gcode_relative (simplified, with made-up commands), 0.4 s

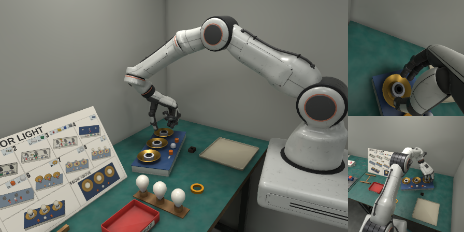R 675 -240 86, 1 0 -100, -59 -80 -1, 56, tips 22 27 177, 34 102 178, 9 106 178, -14 57 93, -31 56 83. Base. Camera 151 775 594, 39 -84 -37, -91 -41 -1

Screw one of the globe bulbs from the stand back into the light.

G91 G1 X-42.3 Y65.5 Z20.6 A-0.2 B-0.1 C8.5 S56.6
M100 (thumb) -0.7 4.6 -0.4
M100 (middle) 0.0 -3.9 -0.4
M100 (little) 0.8 -0.9 0.9
